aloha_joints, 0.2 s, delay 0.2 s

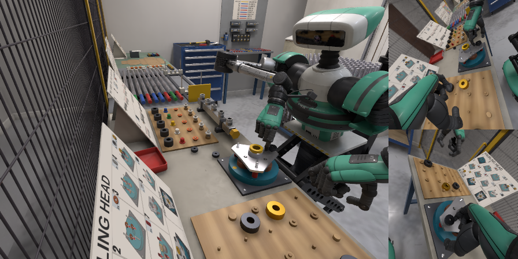R joints 111 24 -90 131 64 -74 73, 342 88 84, 0 0 -100, 76 65 0, 29, tips 15 18 124, 14 81 125, 6 43 74, -10 40 66, -21 39 59. L joints 59 101 -39 106 129 -74 -53, 416 390 143, 0 0 -100, -50 86 0, 23, tips 16 -20 106, 17 -73 107, 6 -44 74, -10 -40 67, -22 -39 60. Torso joints 191. Base. Camera 805 591 480, -29 -83 -48, -95 32 1
[1.034, 1.765, -0.672, 1.857, 2.250, -1.295, -0.918, 0.24, 0.016, -0.020, 0.106, 0.017, -0.073, 0.107, 0.006, -0.044, 0.074, -0.010, -0.040, 0.067, -0.022, -0.039, 0.060, 1.931, 0.420, -1.579, 2.293, 1.110, -1.286, 1.271, 0.31, 0.015, 0.018, 0.124, 0.014, 0.081, 0.125, 0.006, 0.043, 0.074, -0.010, 0.040, 0.066, -0.021, 0.039, 0.059, 0.191, 0.000, 0.000, 0.000]

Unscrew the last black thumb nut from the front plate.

[1.035, 1.770, -0.675, 1.858, 2.254, -1.293, -0.921, 0.25, 0.016, -0.020, 0.106, 0.017, -0.074, 0.107, 0.006, -0.044, 0.074, -0.010, -0.040, 0.067, -0.022, -0.039, 0.060, 1.931, 0.371, -1.575, 2.283, 1.103, -1.307, 1.306, 0.29, 0.015, 0.018, 0.124, 0.015, 0.077, 0.125, 0.006, 0.044, 0.073, -0.010, 0.040, 0.066, -0.021, 0.039, 0.059, 0.192, 0.000, 0.000, 0.000]
